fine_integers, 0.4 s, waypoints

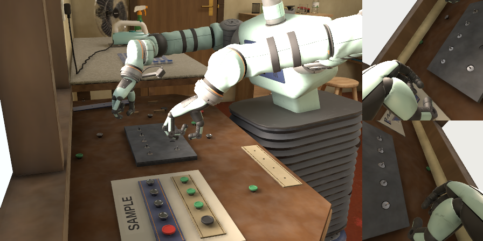R 655 16 55, 1 1 -100, 85 53 1, 11, tips 15 23 90, 15 56 92, 5 37 62. L 600 304 84, 0 0 -100, -91 42 0, 11, tips 15 -23 90, 15 -56 92, 5 -37 62. Base. Camera 926 990 406, -40 -85 -34, -91 42 0
65478,1600,5489,15246,27427,132,1105,1451,2259,9007,1461,5577,9186,546,3671,6206,60025,30420,8355,16878,-26478,-9,1072,1451,-2290,9048,1466,-5584,9180,527,-3658,6196,0,0,0

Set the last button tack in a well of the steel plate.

67586,-12935,5492,18522,25323,70,1113,1455,2252,9009,1463,5537,9180,547,3674,6220,59997,30412,8375,16883,-26487,-26,1080,1460,-2241,9056,1457,-5534,9172,528,-3667,6177,-14,16,-1
